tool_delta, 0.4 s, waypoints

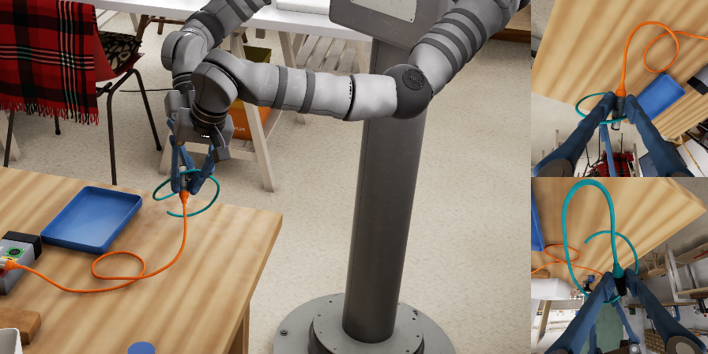R -100 809 1387, 18 69 -70, 94 8 32, 17. L -123 796 1312, -27 95 16, -95 -22 -23, 17. Camera 1689, 2 51 86, 100 -4 0

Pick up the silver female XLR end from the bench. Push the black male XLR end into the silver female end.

R500500500500500500483 L510505462500500500483
